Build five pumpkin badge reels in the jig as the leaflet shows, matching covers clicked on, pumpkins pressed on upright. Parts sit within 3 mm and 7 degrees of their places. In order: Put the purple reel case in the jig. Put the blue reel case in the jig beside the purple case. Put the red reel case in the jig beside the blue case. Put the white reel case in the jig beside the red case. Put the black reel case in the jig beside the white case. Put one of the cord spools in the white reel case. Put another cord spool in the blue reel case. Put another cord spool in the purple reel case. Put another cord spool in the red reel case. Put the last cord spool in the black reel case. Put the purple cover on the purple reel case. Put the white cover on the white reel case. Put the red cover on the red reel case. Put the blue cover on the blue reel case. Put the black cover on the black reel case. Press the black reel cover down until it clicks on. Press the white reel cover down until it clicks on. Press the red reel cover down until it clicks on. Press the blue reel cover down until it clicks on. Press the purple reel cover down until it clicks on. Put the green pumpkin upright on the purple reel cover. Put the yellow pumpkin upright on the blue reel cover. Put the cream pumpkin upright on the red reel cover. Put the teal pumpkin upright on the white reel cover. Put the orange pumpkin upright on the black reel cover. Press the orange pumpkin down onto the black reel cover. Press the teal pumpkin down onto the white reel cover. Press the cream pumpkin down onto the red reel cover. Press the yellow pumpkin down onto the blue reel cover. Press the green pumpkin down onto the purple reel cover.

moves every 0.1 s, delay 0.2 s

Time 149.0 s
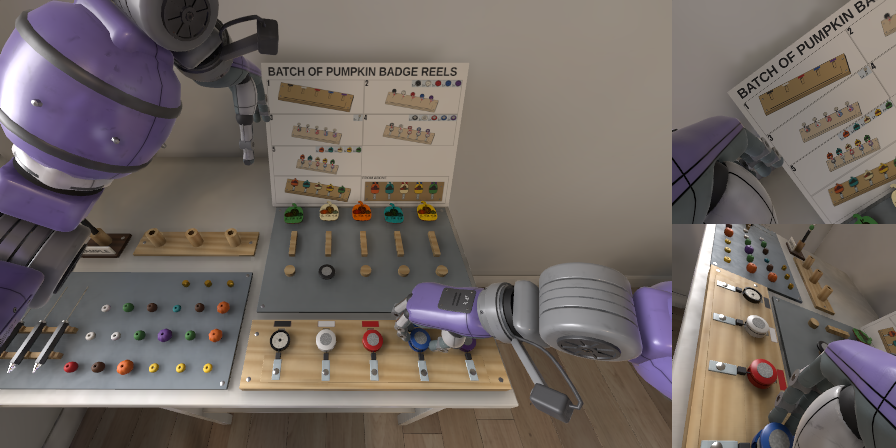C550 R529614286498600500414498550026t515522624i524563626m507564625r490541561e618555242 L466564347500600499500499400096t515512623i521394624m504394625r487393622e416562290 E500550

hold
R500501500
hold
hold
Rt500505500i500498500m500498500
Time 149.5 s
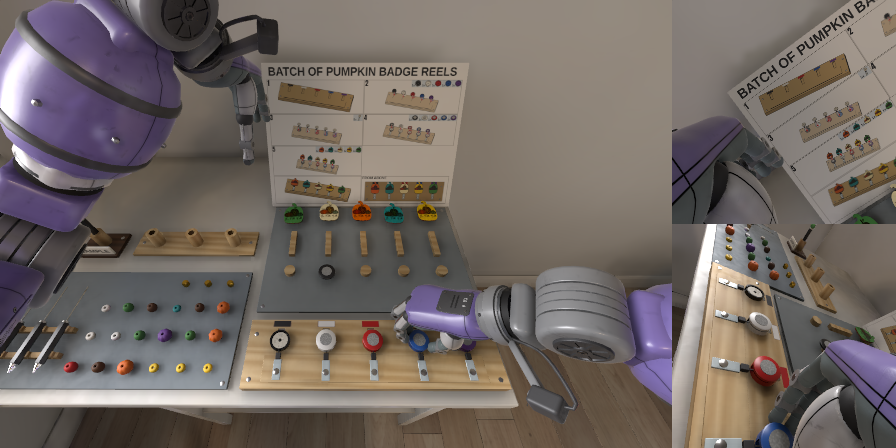C550 R529616286498600500414498550026t515522624i524563625m507564625r490541561e617556242 L466564347500600499500499400096t515512623i521394624m504394625r487393622e416562290 E500550

Rt500502500i500499500m500499500
Rt500499500i500501500m500501500
R501499500t500499500i500501500
R501495500t500498500i500502500m500502500
R500491500t500497500i500503500m500503500
R498489501t500495500i500507500m500507500r500500501
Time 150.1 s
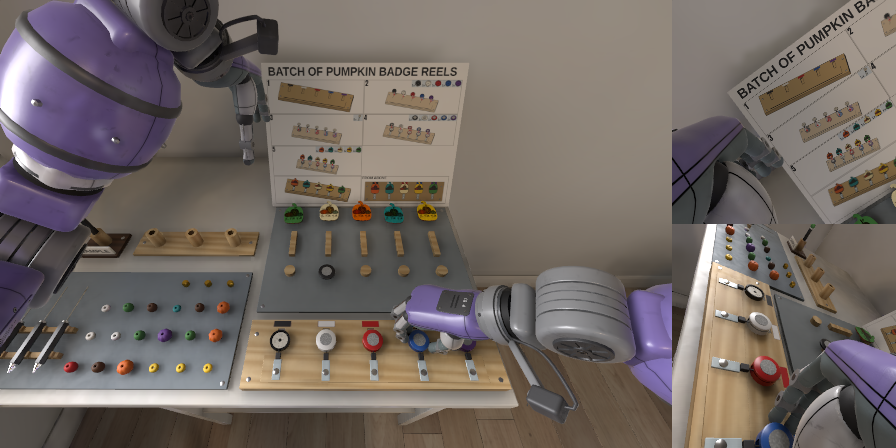C550 R529616286498600500414499550029t515521625i524565626m507565625r490541561e617555242 L466564347500600499500499400096t515512623i521394624m504394625r487393622e416562290 E500550

R496490504501499500500t500497500i500509500m500508500r500499503
R486495512501495500500t500500499r500499504
R476499521500489500500t500502500e482521533
R467500528500486499500r500500502
R464499532500486499500
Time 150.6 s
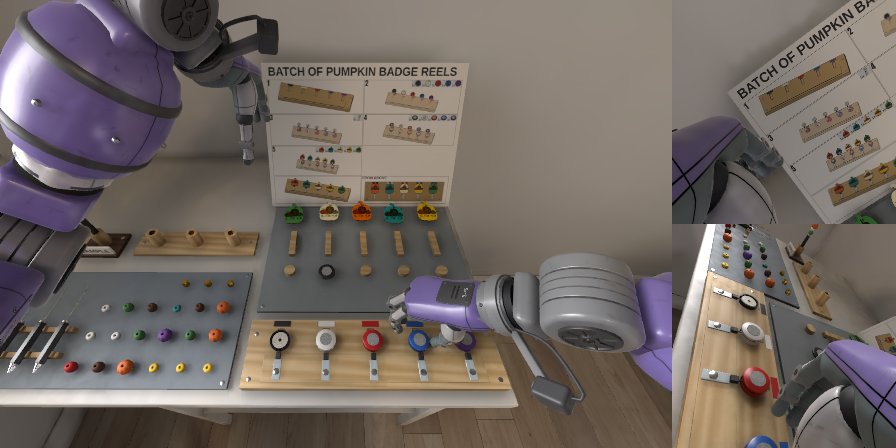C550 R527611288498600501412498548041t515517624i524574626m507573626r490540563e616557245 L466564347500600499500499400096t515512623i521394624m504394625r487393622e416562290 E500550

R461499533500486500500m500501500r500500501
R460500534501486500500
R462500534501486499500
R462500533501486499500
R467504528501486500500
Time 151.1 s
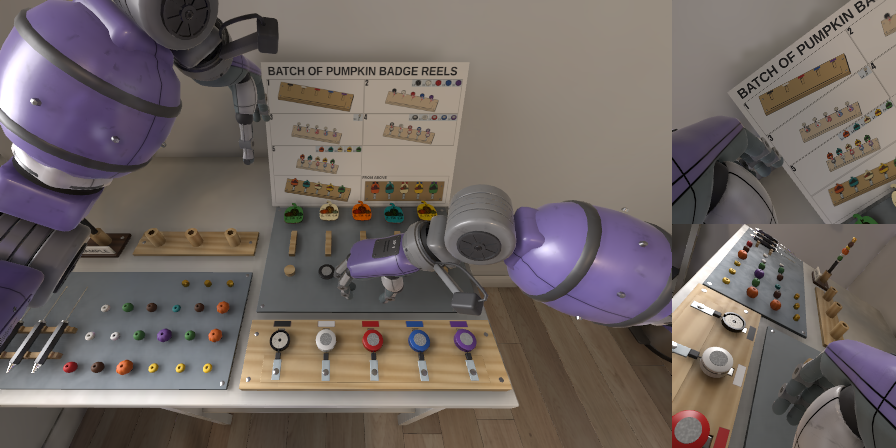C550 R508611304499600500403499524041t515519625i524575626m507575626r490540566e599568269 L466564347500600499500499400096t515512623i521394624m504394625r487393622e416561290 E500550

R474508523501487500500
R486506513500492500500
hold
R500501500
hold
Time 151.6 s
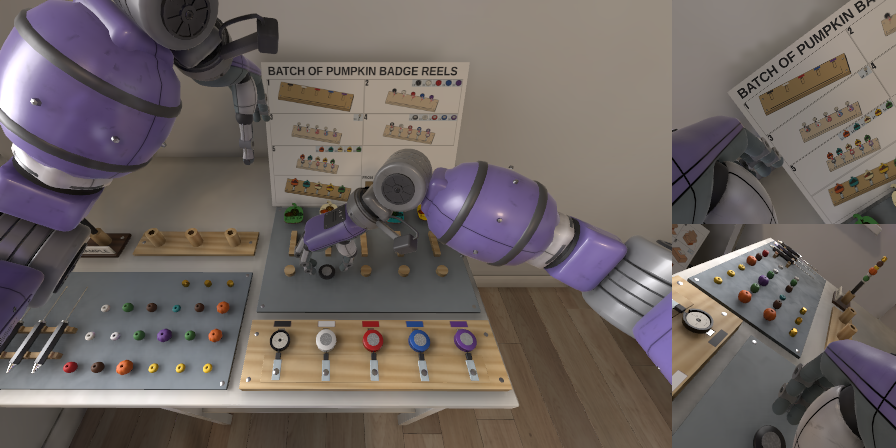C550 R493613318500600500400500501041t515519625i524575626m507575626r490540566e580570283 L466564347500600499500499400096t515512623i521394624m504394625r487393622e416561290 E500550

R500501500
R500505500
R500511500501501500500
R500512500
R500509500
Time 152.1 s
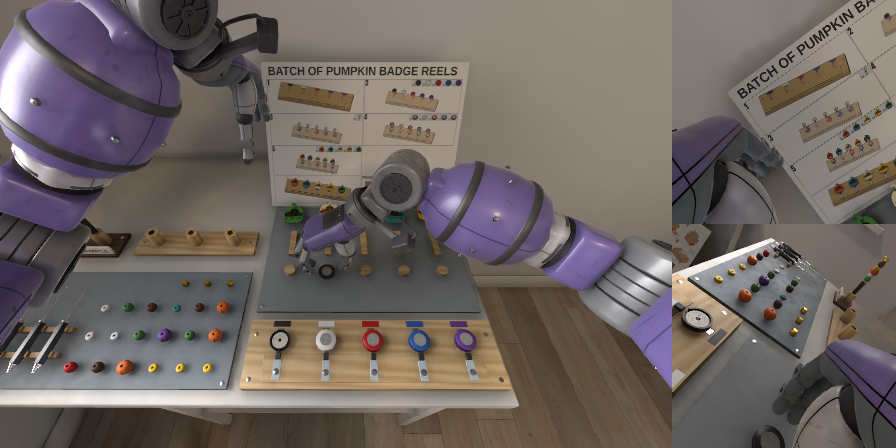C550 R493614318500600500400500501041t515519625i524575626m507575626r490540566e580571283 L466564347500600499500499400096t515512623i521394624m504394625r487393622e416561290 E500550

R500505500
hold
R500500500
hold
Rt500504500i500496500m500496500
Rt500506500i500493500m500494500
hold
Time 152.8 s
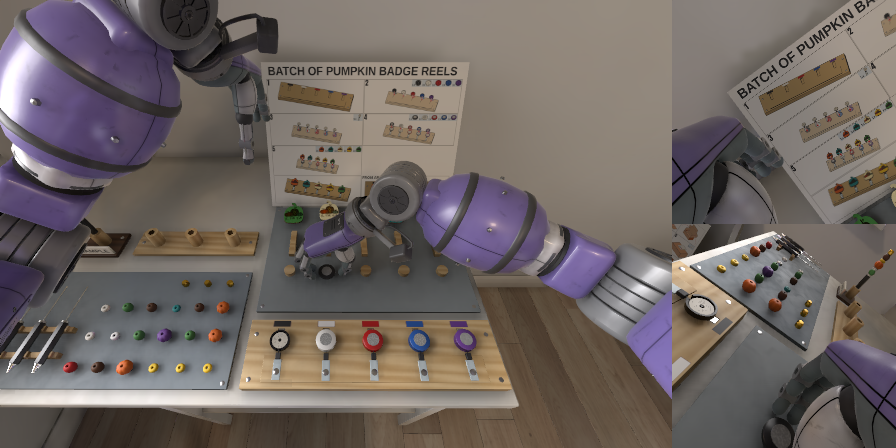C550 R493618318500600501400500501041t515519625i524575626m507575626r490540566e580572282 L466564347500600499500499400096t515512623i521394624m504394625r487393622e416561290 E500550

Rt500505500i500493500m500494500
Rt500505500i500493500m500494500
Rt499500500i500495500m500494500
Rt500504499i499497499m500499499
Rt500507498i499497498m500499498r500500498
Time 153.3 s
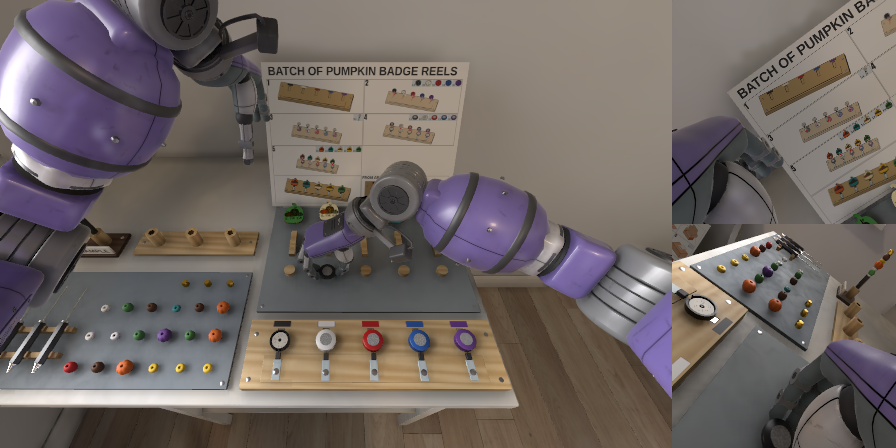C550 R493618318500600501400500501027t515525625i524566626m507567626r490540566e580572282 L466564347500600499500499400096t515512623i521394624m504394625r487393622e416561290 E500550

R500499500t501508498i499498499r500500497
R500494500t501506499
R499488499r500501498
R496486493
R492487486
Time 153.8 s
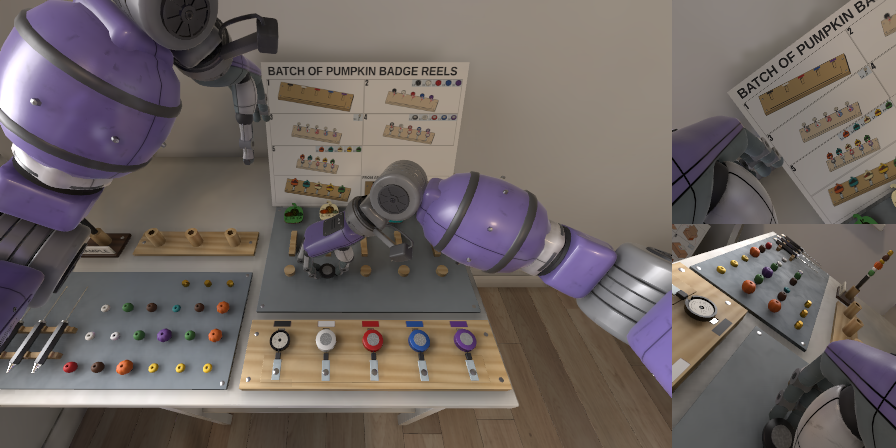C550 R493617318500600501400500501026t515525624i524566626m507567625r490540563e580572282 L466564347500600499500499400096t515512623i521394624m504394625r487393622e416561290 E500550

R488493479m500498500r500500498
R485498472e497501500
R481501466
R479500463
R478501461
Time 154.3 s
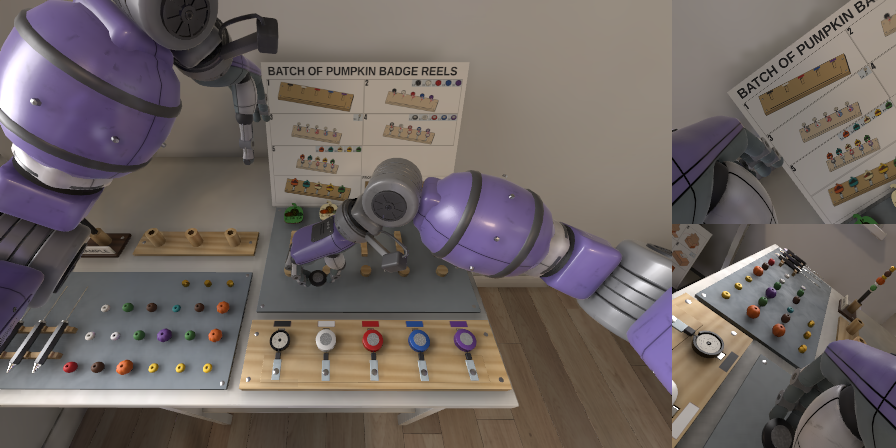C550 R488613309500600501400500501026t515525625i524566626m507567625r490541561e580572282 L466564347500600499500499400096t515512623i521394624m504394625r487393622e416561290 E500550

R478500461
R481500466
R485501473499499500500
R491501485
hold
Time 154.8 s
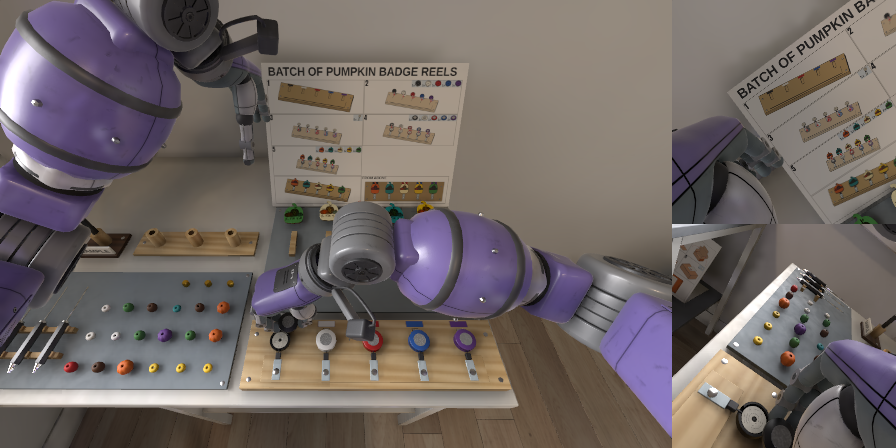C550 R477613290500600501400500502026t515525625i524566626m507566625r490541560e573577282 L466564347500600499500499400096t515512623i521394624m504394625r487393622e416562290 E500550

R500500499
hold
hold
R499503500501501497500
R498507500501501495500
R498507500501500496500
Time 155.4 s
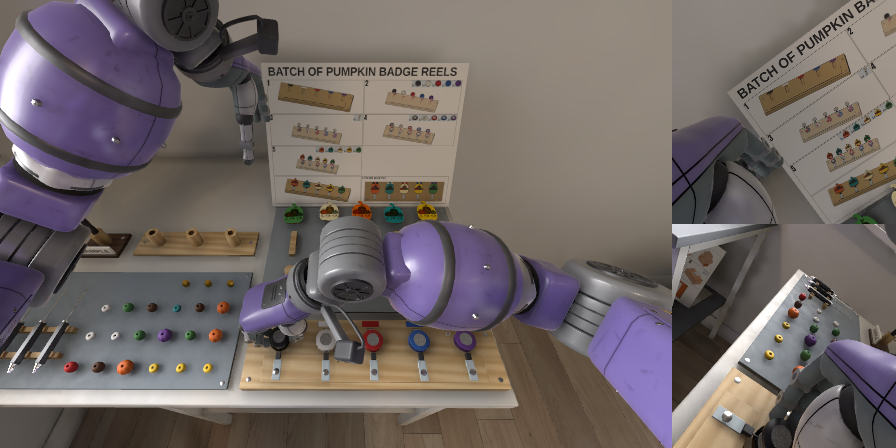C550 R475613286500600500400500501026t515525625i524566626m507566625r490541560e571579282 L466564347500600499500499400096t515512623i521394624m504394625r487393622e416562290 E500550

R499505500
R500503500
hold
hold
hold
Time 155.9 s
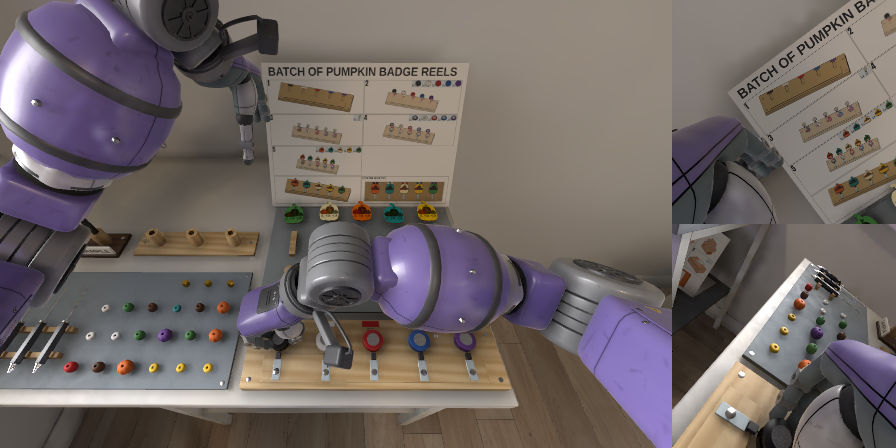C550 R474616286505600502400505501026t515525625i524566626m507566625r490541560e569579283 L466564347500600499500499400096t515512623i521394624m504394625r487393622e416562290 E500550

R501500500
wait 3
R501501501
hold
hold
R500501500499500500500t500504499i500497499m499498500
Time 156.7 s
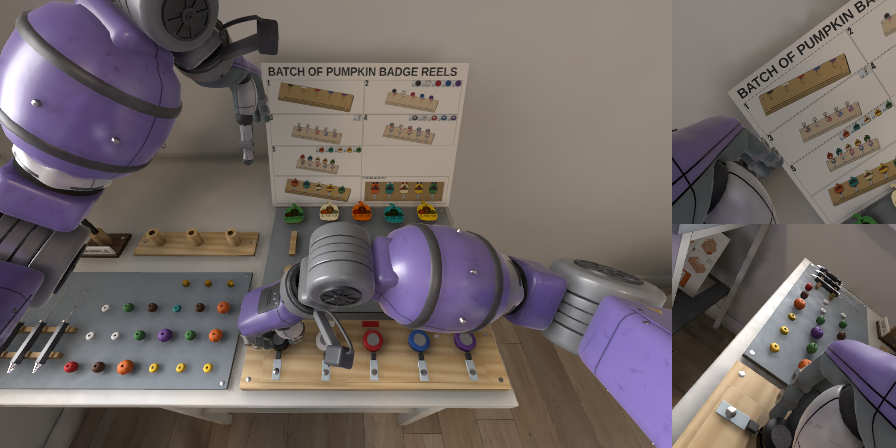C550 R474616286505600502400505501026t515526625i524566626m507567625r490541560e569579282 L466564347500600499500499400096t515512623i521394624m504394625r487393622e416562290 E500550

Rt500501500i500499500m500499500
Rt500499500i500501500m500501500
R500499500t500498500i500502500
R500495500501500500500t500498500i500502500m500502500
R500491500t500498500i500503500m500503500
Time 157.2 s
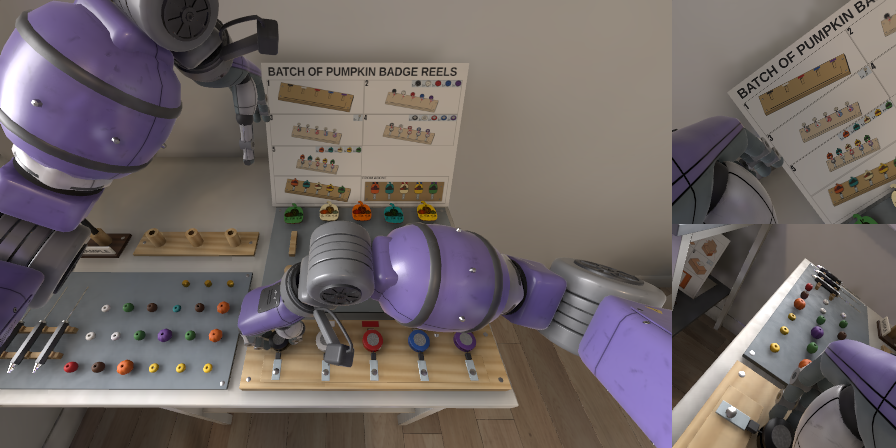C550 R474616286505600501400505501028t515524625i524567626m507568626r490541560e569579282 L466564347500600499500499400096t515512623i521394624m504394625r487393622e416562290 E500550

R500489500t500495500i500507500m500506500r500500501
R500489500r500499503
R500492500m500504500r500499504
Rr500500504
hold
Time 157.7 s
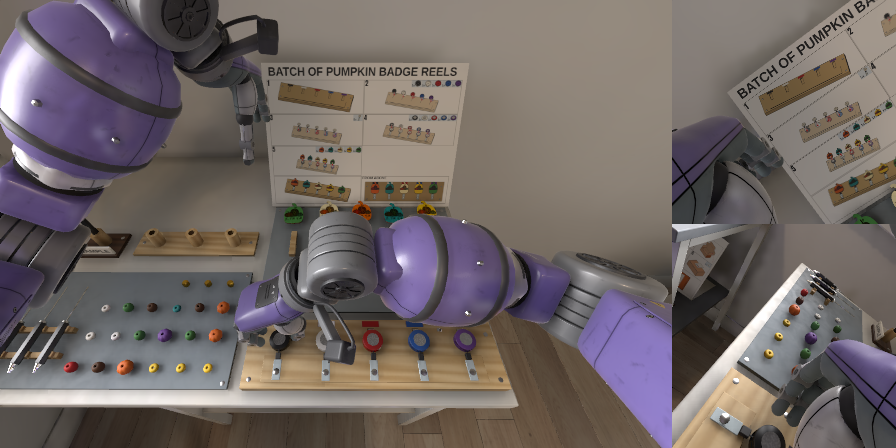C550 R474611286505600502400505501040t515519625i524574626m507574626r490540562e569578284 L466564347500600499500499400096t515512623i521394624m504394625r487393622e416562290 E500550

Rr500500502
Rt500504500i500495500m500496500
Rt500510500i500490500m500491500
Rt500513500i500486500m500487500
R500501501499500501500t500512500i500486500m500487500
Rt500510499i499492499m500494499
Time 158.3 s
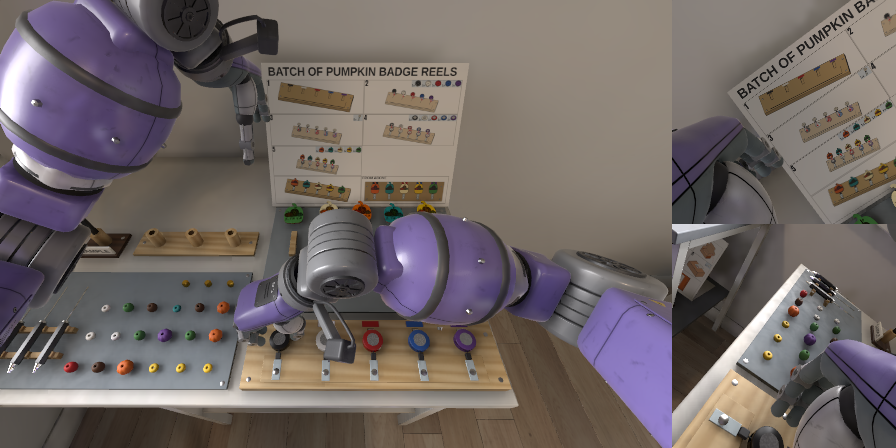C550 R474611286505600502400505501033t515523625i524570626m507571626r490540566e568577284 L466564347500600499500499400096t515512623i521394624m504394625r487393622e416562290 E500550

R500501500500500501500t500504499i499496499m500495499
R500501500500500501500i499498499
Rt501507497i499495498m499495498r500500498
R500500500499500501500t500500501i501500500m499500500r499500500
R500500500499500502500t500507498i500497499m500497499r500500499
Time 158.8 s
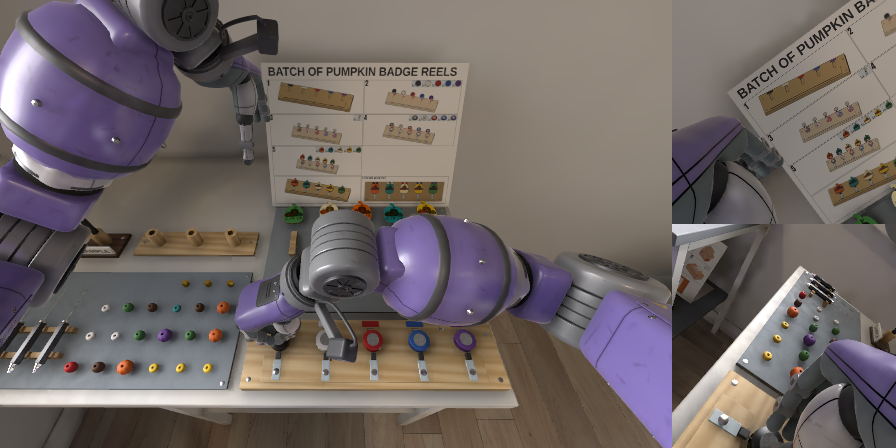C550 R474611286503600501400503501007t515535624i523557625m507558625r490540566e569578283 L466564347500600499500499400096t515512623i521394624m504394625r487393622e416562290 E500550

Rt501514495i499494498m500493497r500500497
R501501500500499501500t500499501i500502501m500501501r500500501
R501501500500499501500t500503500i500499500m500499500r500501500
R500503500t499493503i501503501m500504502r500500502
R500506500r500500501
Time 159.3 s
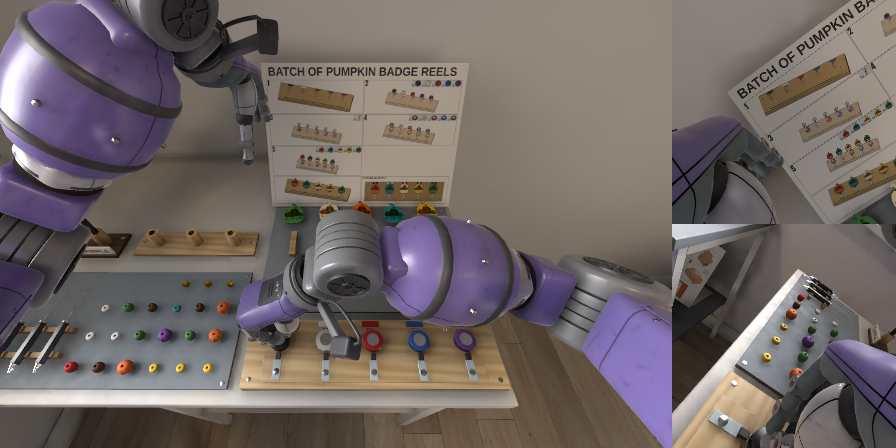C550 R474611286501600500400501501000t516544622i523554624m506553623r490540564e570578283 L466564347500600499500499400096t515512623i521394624m504394625r487393622e416562290 E500550

R500510500
R500512500t500498500
R501511500
R501510500t501499500i500502501
R501503501
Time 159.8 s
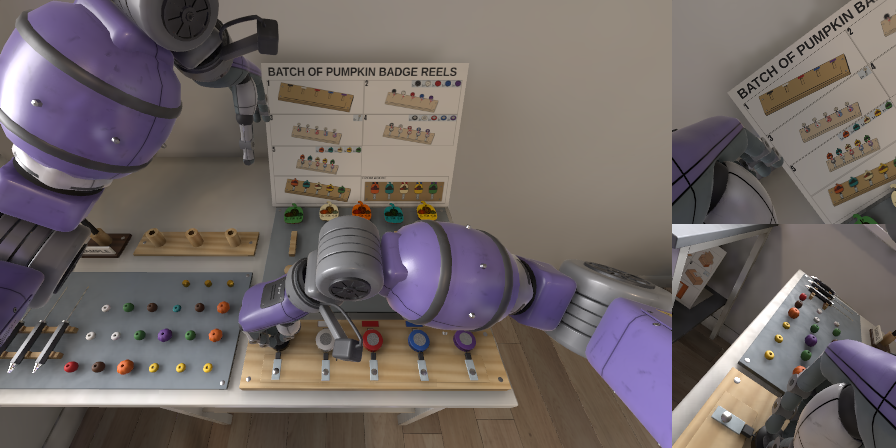C550 R474614286500600500400500500003t515537624i524555625m506556624r490540566e571579282 L466564347500600499500499400096t515512623i521394624m504394625r487393622e416562290 E500550

R504497501i500503501m501502502
R518493500m501502502
R534492499i500501500m500501500
R543496499i500499500m500499499
R541501499
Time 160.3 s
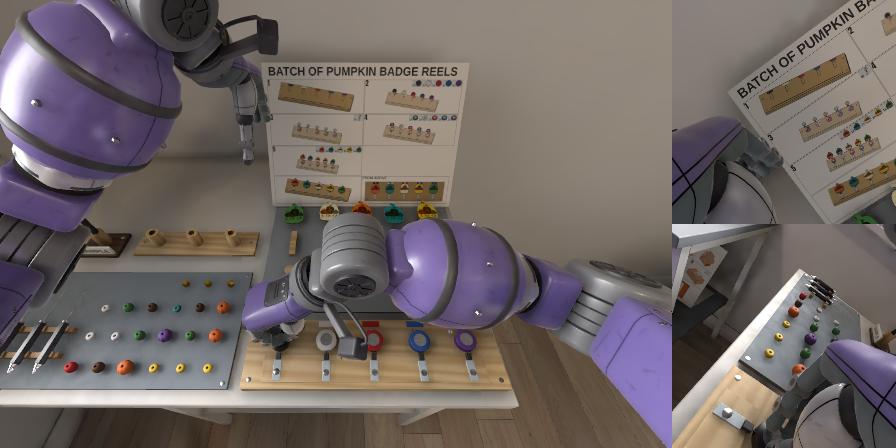C550 R477612286501600500400501500006t515537624i524558626m507558626r490540566e574578281 L466564347500600499500499400096t515512623i521394624m504394625r487393622e416562290 E500550

R525504500
R509507500
R500510500
R499512500e500501499
R501511500t499501500
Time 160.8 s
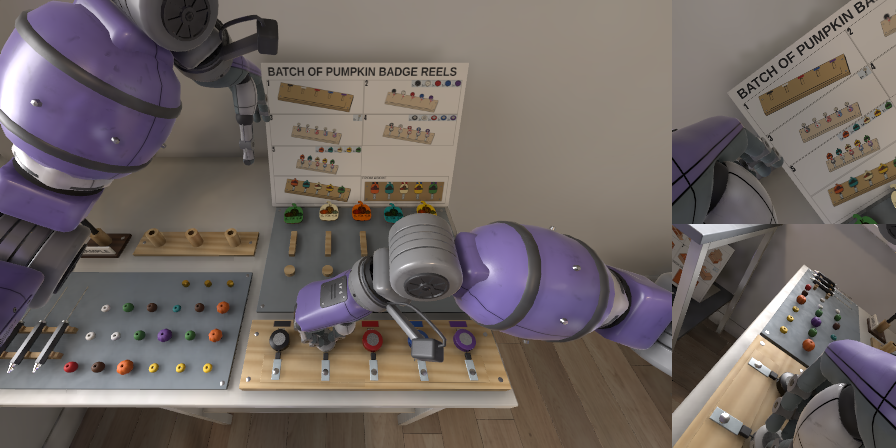C550 R493613286500600500400500500005t515537624i524557626m507557625r490540566e589574274 L466564347500600499500499400096t515512623i521394624m504394625r487393622e416562290 E500550

R501509501m500502501
R501503501i500502500
R504497501t499502500m499502501
R518493500
R534492500
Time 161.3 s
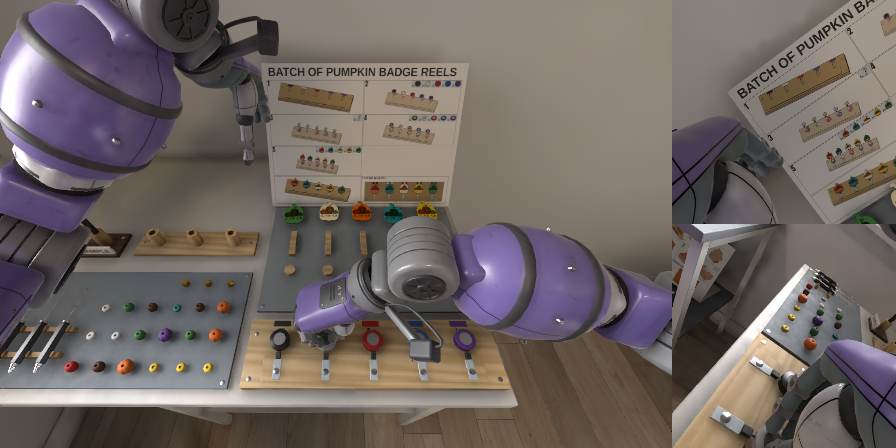C550 R493613286501600500400501500005t515536624i524556625m507556625r490540566e589574274 L466564347500600499500499400096t515512623i521394624m504394625r487393622e416562290 E500550

R543497500
R541501499t500499500i500499500m501499500
R526504500
R509506500
R501510500
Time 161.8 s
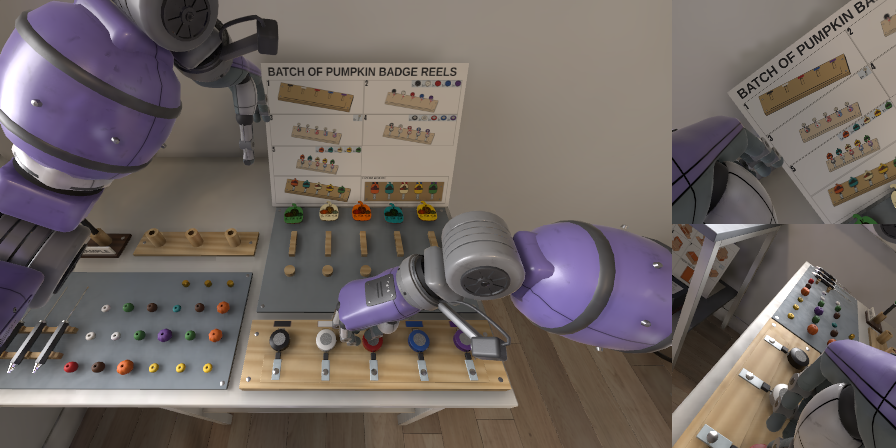C550 R509611286500600500400500501005t515537624i523557625m506557625r490540566e603566264 L466564347500600499500499400096t515512623i521394624m504394625r487393622e416562290 E500550

R500512500
R501511500
R501509500t501501500m500502501
R501503500i500501501
R504496500
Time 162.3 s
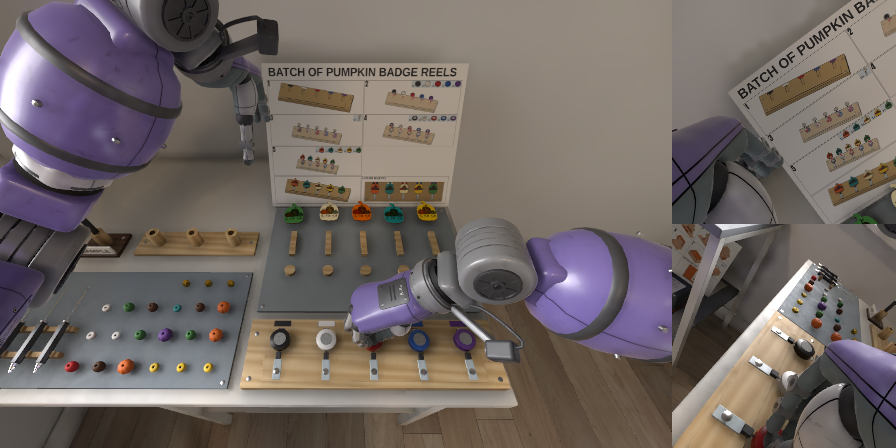C550 R511614286500600500400500500005t514536624i523556625m507556625r490540566e604566263 L466564347500600499500499400096t515512623i521394624m504394625r487393622e416562290 E500550

R518493500t501501500
R534492500
R543497499t500499500
R541501500t500499500
R525504501m500499500
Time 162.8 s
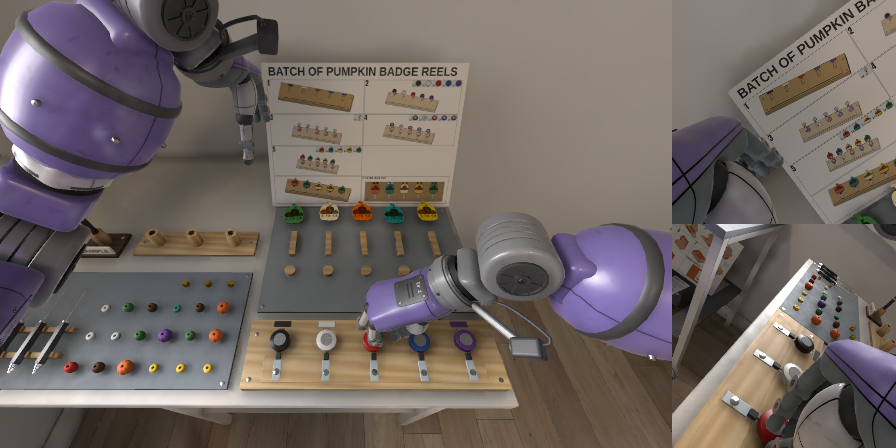C550 R519611286501600500400501500005t515537624i523557626m507558626r490540566e610561258 L466564347500600499500499400096t515512623i521394624m504394625r487393622e416562290 E500550

R510507500
R501510500
R500512500
R500510500t500501500m500501500
R501508500i501501500
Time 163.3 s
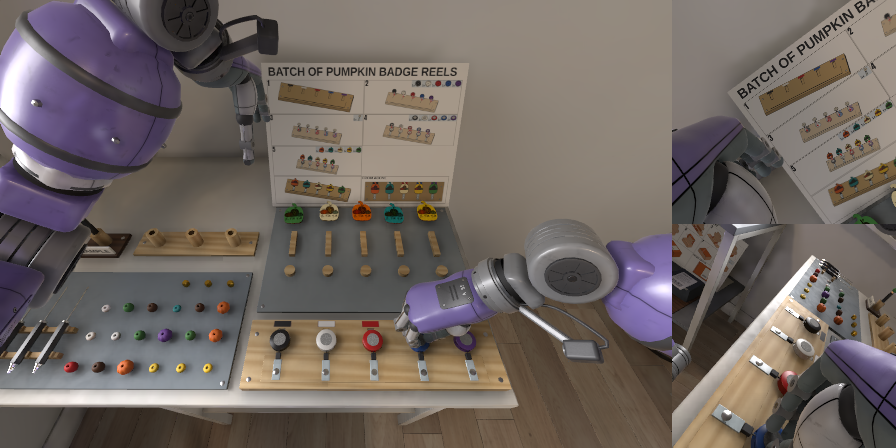C550 R530613286500600500400500500005t515536625i523556626m507556625r490540566e616555249 L466564347500600499500499400096t515512623i521394624m504394625r487393622e416562290 E500550

R501502500m500502501
R504496500t500502500m500502501
R518492500t500502500i500501500
R534492500t500501500
R542497500t499500500
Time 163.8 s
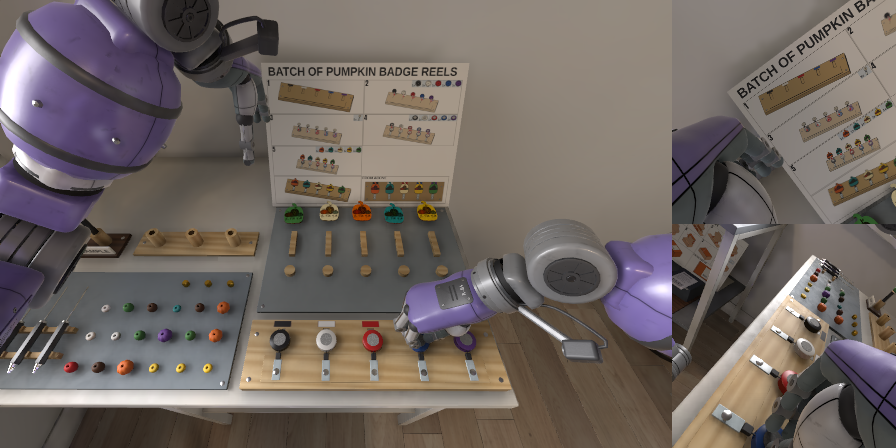C550 R531613285501600500400501500005t515537625i524557625m506557625r490540566e616554249 L466564347500600499500499400096t515512623i521394624m504394625r487393622e416562290 E500550

R540501501t500499500m500499500
R525504501
R510507500
R501510500
R499512500
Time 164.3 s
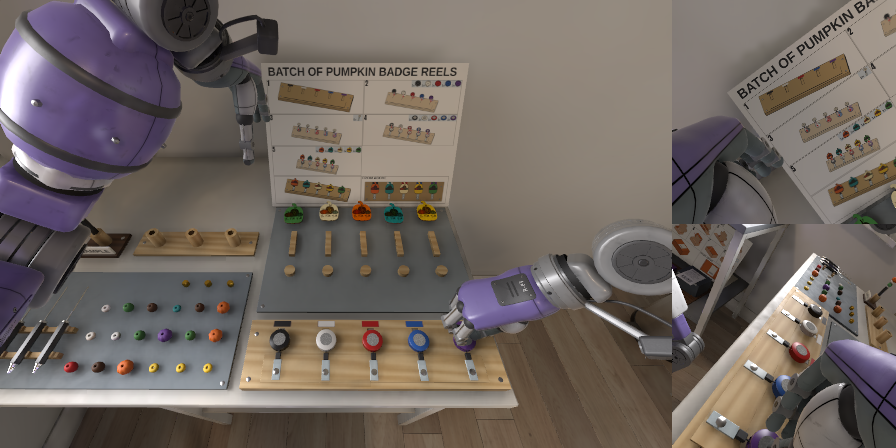C550 R548612286500600500400500501005t515537625i524557625m506557626r490540566e621543238 L466564347500600499500499400096t515512623i521394624m504394625r487393622e416562290 E500550

R500510500m500501500
R501508501
R501502501m500502501
R501494501t499502499m500502501
R500485500m500502501
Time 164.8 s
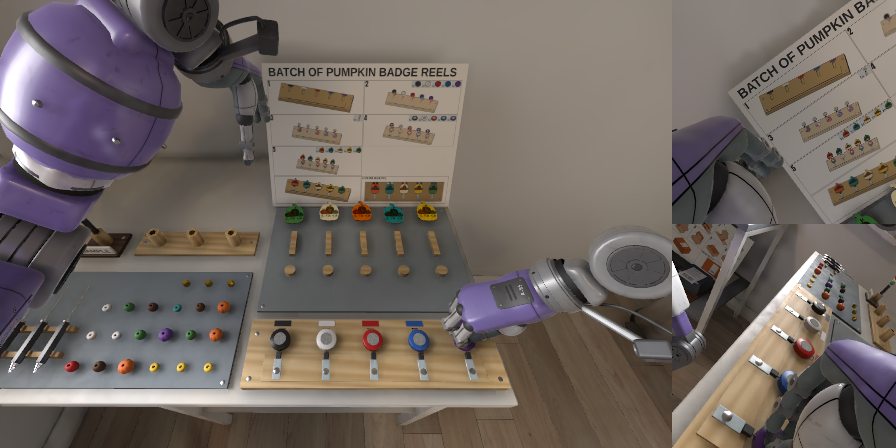C550 R548614286501600500400501500005t515536625i524557625m506556625r490540566e621544239 L466564347500600499500499400096t515512623i521394624m504394625r487393622e416562290 E500550

R499481499t499500500i500499500m500501500
R499487500t500499500m500499500
Rm500499500
hold
hold
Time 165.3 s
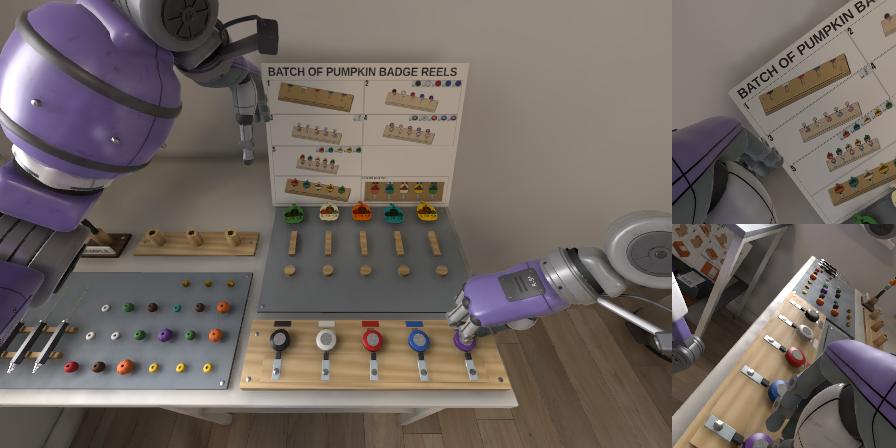C550 R548607286501600500400501500005t514537624i524557625m506558625r490540566e621542237 L466564347500600499500499400096t515512623i521394624m504394625r487393622e416562290 E500550

R487501511t500497501i500503500m500503500
R473503524t500491501i500509500m500509500e488525533
R463504534t500486500i500514500m500514500e481531545
R460504538500499500500t500483500i500517500m500517500
R459504537t500484500i500516500m500515500
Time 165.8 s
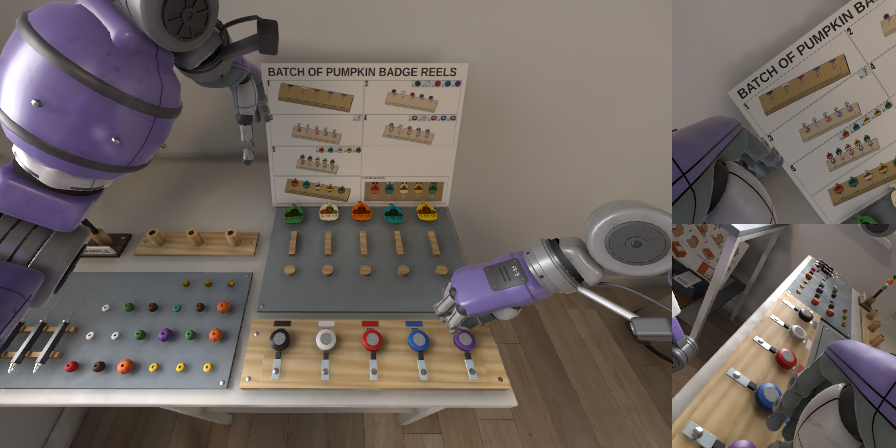C550 R543608290500600500400500500011t515534625i524560625m506560626r490540566e619547244 L466564347500600499500499400096t515512623i521394624m504394625r487393622e416562290 E500550

R458503537i500510500
R458504538
R458504539
R458504539501499500500
R458504538e457506535
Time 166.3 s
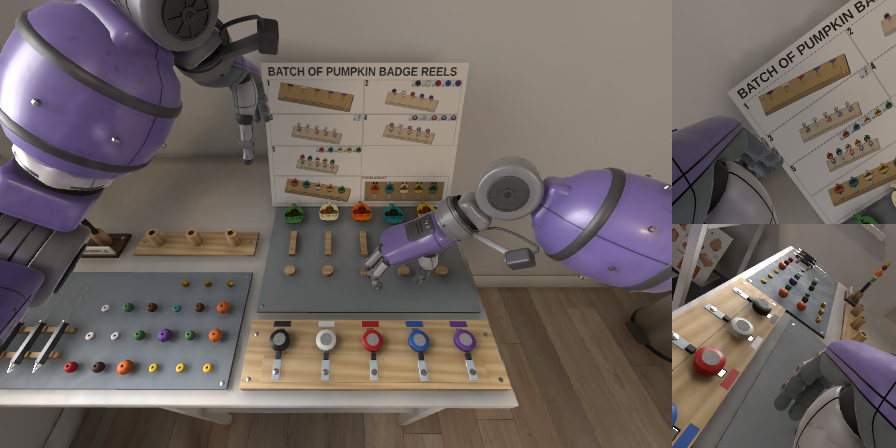C550 R521610310501600499400501499051t514514625i524580625m506580626r490540566e603561268 L466564347500600499500499400096t515512623i521394624m504394625r487393622e416562290 E500550

R458503538e455502533
R458502539e453500530
R458502538
R459501538501499501500
R459500539
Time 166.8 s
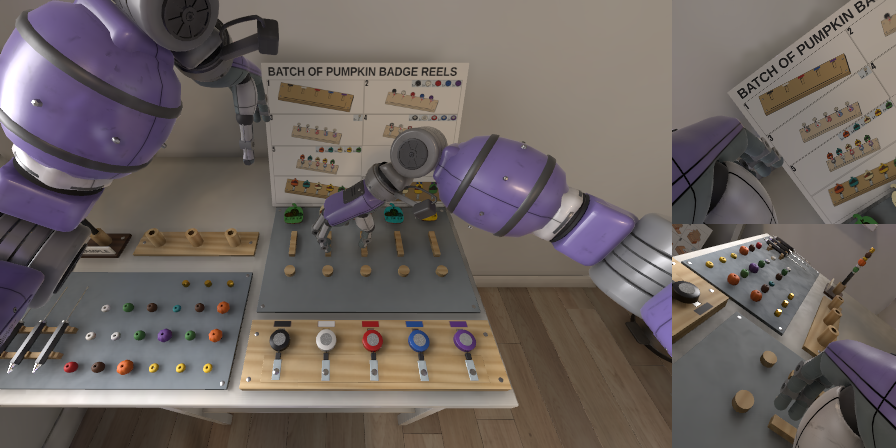C550 R499612331501600499400501498052t514513625i524580625m506580626r490540566e578565287 L466564347500600499500499400096t515512623i521394624m504394625r487393622e416562290 E500550

R459501539
R464505534
R471509527
R485507515502500500500
R495503506
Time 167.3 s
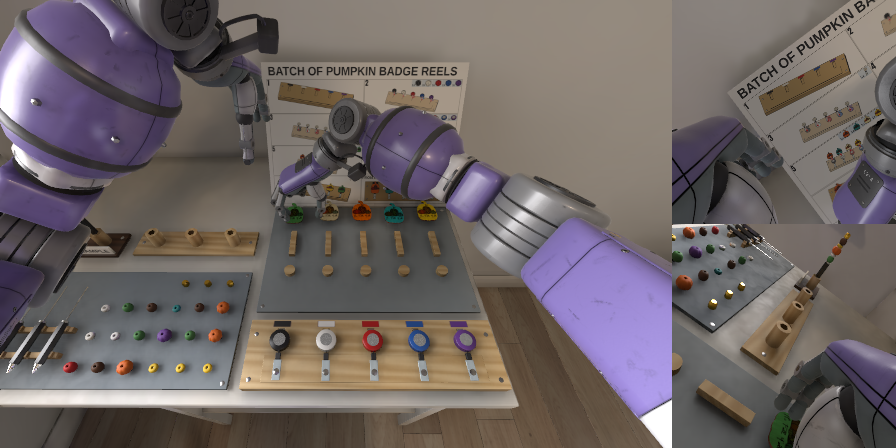C550 R477613350500600498400500497052t515513625i524580625m506580626r490540566e546560297 L466564347500600499500499400096t515512623i521394624m504394625r487393622e416561290 E500550

hold
hold
hold
hold
R500504500
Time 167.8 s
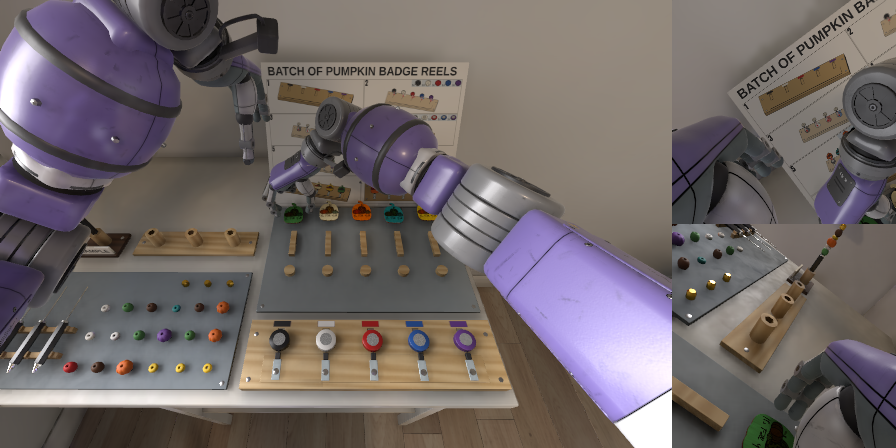C550 R473614354500600500400500497052t515513625i524580625m506580626r490540566e538559298 L466564347500600499500499400096t515512623i521394624m504394625r487393622e416561290 E500550

R500508501500499499500
R499509501
R499506500
R500504500e501498500
Re501497500
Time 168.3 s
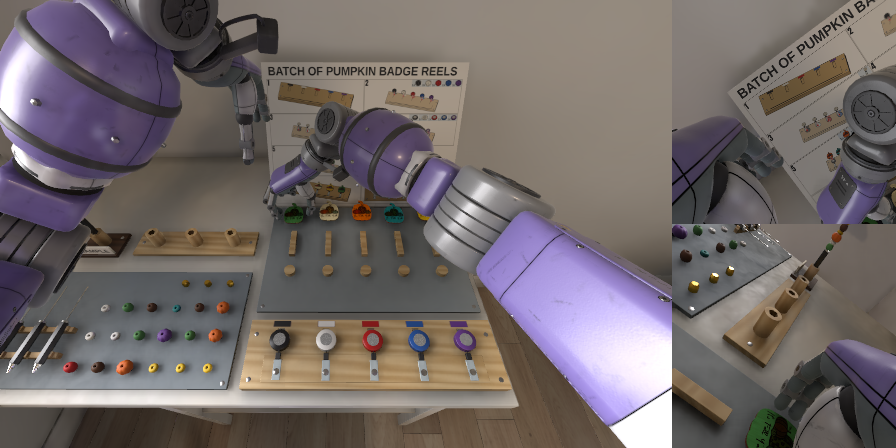C550 R473617355501600500400501496052t515513625i524580625m506580626r490540566e535559298 L466564347500600499500499400096t515512623i521394624m504394625r487393622e416561290 E500550

hold
hold
Rt500505500i500497500m500497500
Rt500507500i500495500m500495500
Ri500495500m500495500
Rt500505500i500495500m500494500
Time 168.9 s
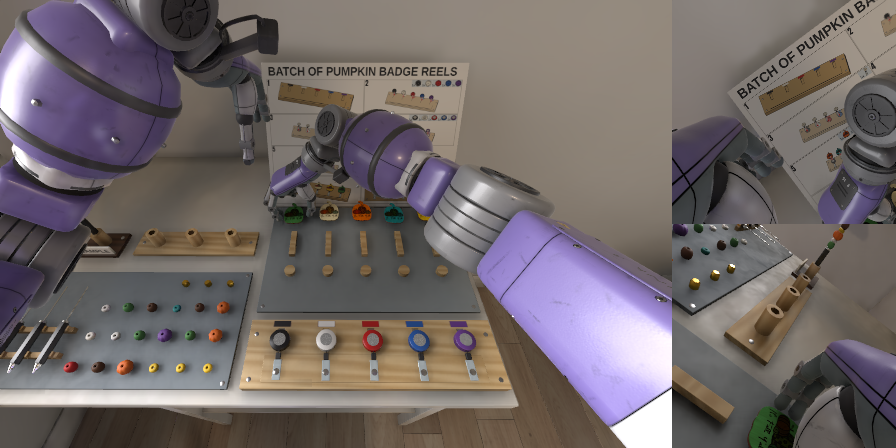C550 R474618355501600500400501496051t515514625i524580625m506580626r490540566e535558298 L466564347500600499500499400096t515512623i521394624m504394625r487393622e416562290 E500550

Rt500505500i500495500m500494500
Rt500500499i500499500m500497500
Rt501505499i500499500m500499499r500500499
Rt501507499m500499499r500500497
R500499500t501508499i499498499m500498499
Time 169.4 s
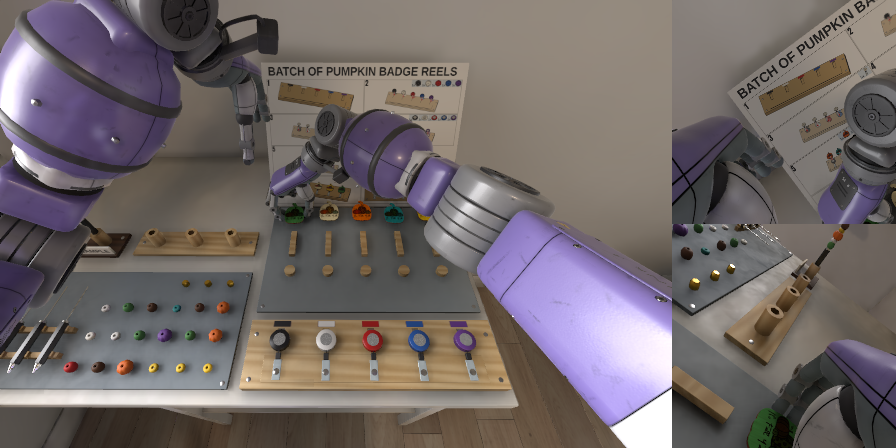C550 R473618355501600500400501496039t514519625i524574626m506573626r490540566e535558298 L466564347500600499500499400096t515512623i521394624m504394625r487393622e416562290 E500550

R500493500t500506499i499497499m500497499r500500497
R501487499r500500497
R505484495r500501498
R512485489
R521491482
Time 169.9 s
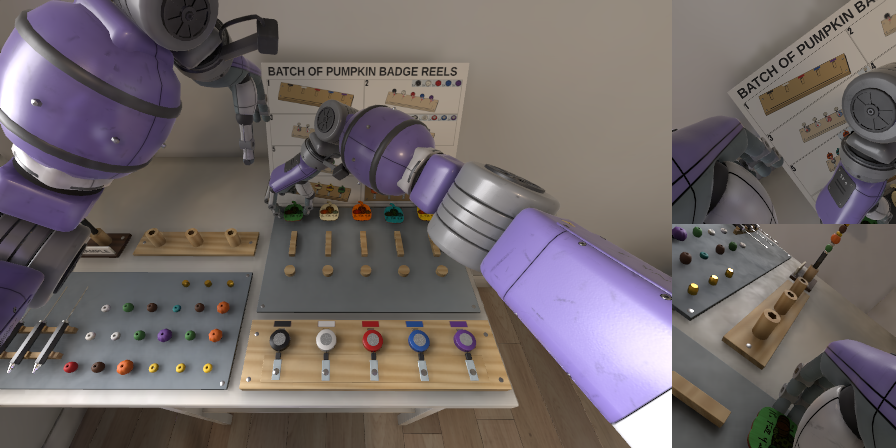C550 R474615354501600500400501496039t515520624i523574625m506574625r490540562e537558298 L466564347500600499500499400096t515512623i521394624m504394625r487393622e416562290 E500550

R528498475
R535501468499501501500e558510488
R540501464
R541501462
R540501463
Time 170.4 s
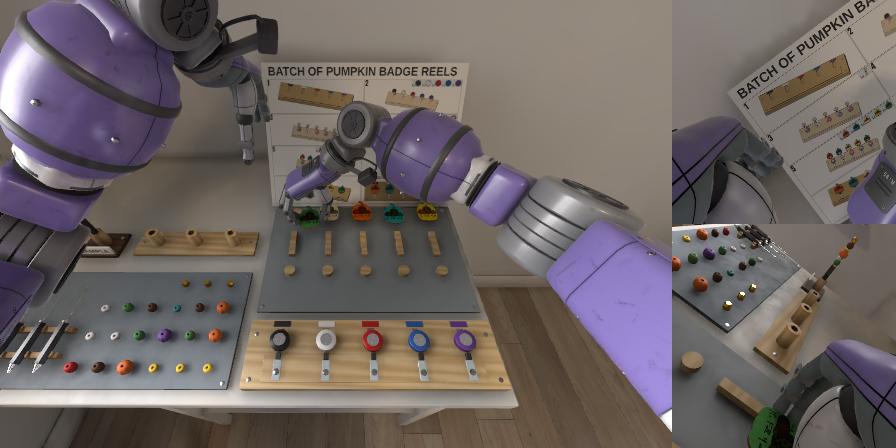C550 R485611344501600501400501497039t515520624i523574625m506574625r490541561e560561295 L466564347500600499500499400096t515512623i521394624m504394625r487393622e416562290 E500550

R540501463499501500500
R541501463
R542501463e545494468
R541501464
R541501463
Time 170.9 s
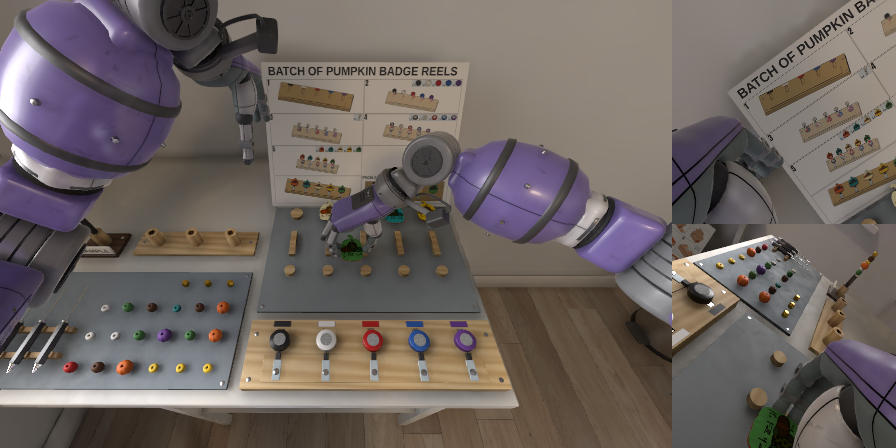C550 R507611324500600501400500498039t515520624i523574625m506574625r490541561e588563281 L466564347500600499500499400096t515512623i521394624m504394625r487393622e416561290 E500550

R541500463499501500500
R541500463
R540500464
R540501464
R540500464
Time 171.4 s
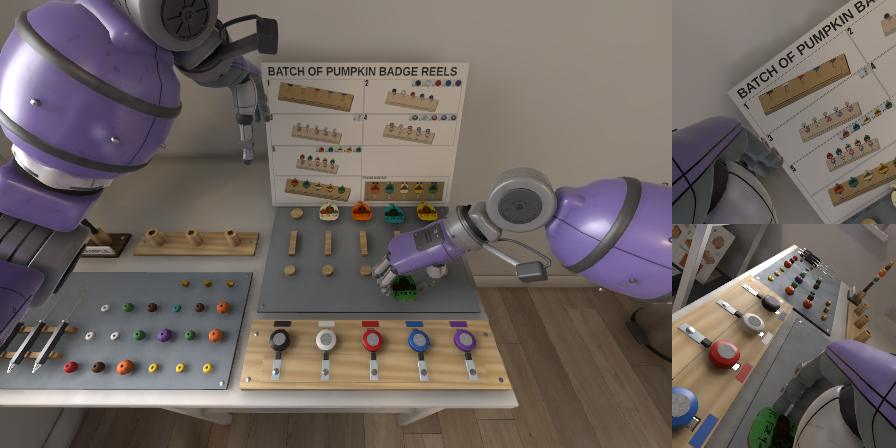C550 R528611304500600501400500499039t515520624i523574625m506574625r490541561e609557261 L466564347500600499500499400096t515512623i521394624m504394625r487393622e416562290 E500550

R535501468500501500500
R528501475
R515501486
hold
hold
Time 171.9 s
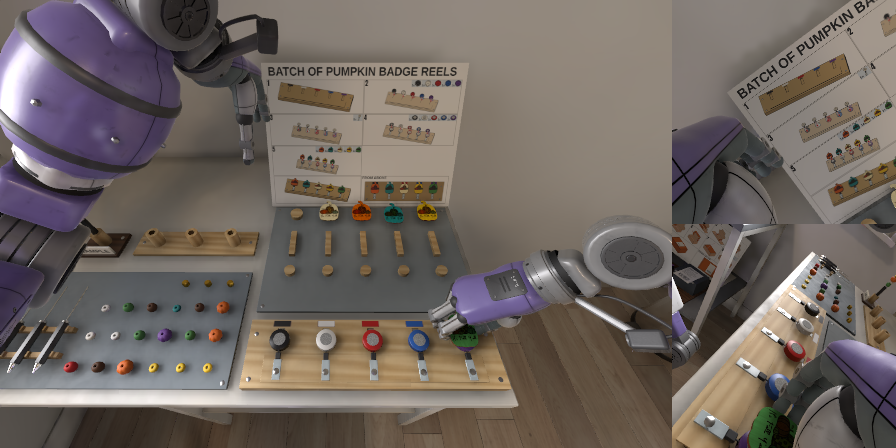C550 R547612287500600501400500500039t515520624i523574625m506574625r490541561e621544239 L466564347500600499500499400096t515512623i521394624m504394625r487393622e416562290 E500550

R500500501
hold
R500503500500501499500
R500507500
R499507500
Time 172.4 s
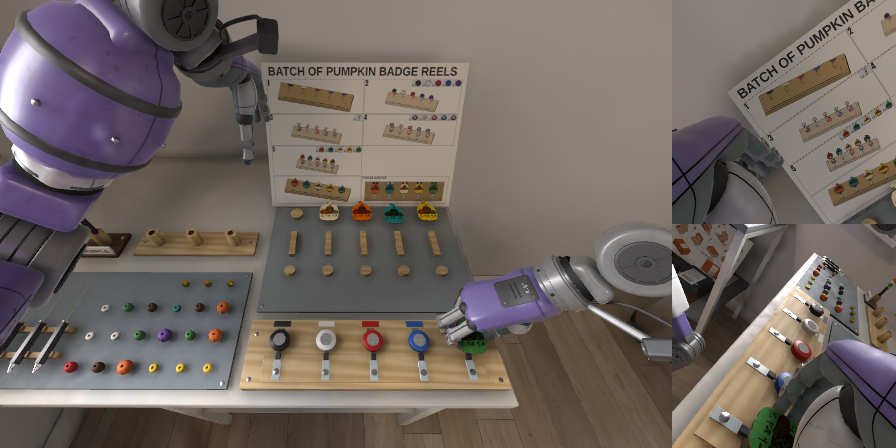C550 R548612286500600500400500500039t515520624i523574625m506574625r490541561e621543238 L466564347500600499500499400096t515512623i521394624m504394625r487393622e416562290 E500550

R500505500501500500500
R500503500
hold
hold
hold
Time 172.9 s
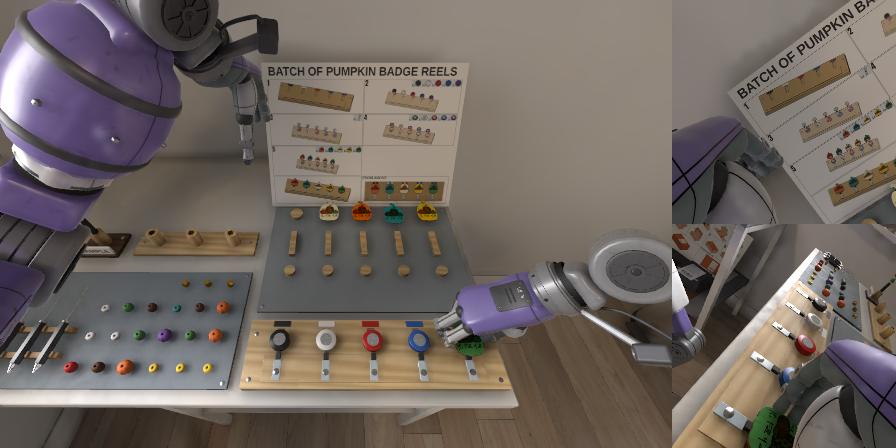C550 R548615286501600501400501501039t515520624i523574625m506574625r490541561e621544238 L466564347500600499500499400096t515512623i521394624m504394625r487393622e416562290 E500550

Rt500503500i500499500m500498500r500500499
R500500501499500500500t501500500i500499500m500499500r500499500
Rt500499500i500501500m500501500r500500501
R500499500500500500500t500498500i500502500m500502500r500500501
R500498499t500498500i500503500m500503500
R500497500t500497500i500503500m500503500
